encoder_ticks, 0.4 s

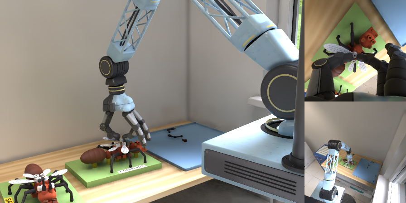R joints -4 42 -3 101 1 41 152, 719 10 887, -6 -3 -100, -87 -48 7, 8, tips 0 -18 158, 30 95 176, 0 13 160, -30 95 176. Torso joints 523. Camera -353 921 1361, 69 -69 -23, -71 -70 -2
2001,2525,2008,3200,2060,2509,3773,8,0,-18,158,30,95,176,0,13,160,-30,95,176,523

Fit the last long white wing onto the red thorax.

2001,2529,2008,3200,2061,2506,3773,0,0,-10,154,30,95,176,0,2,153,-30,95,176,523
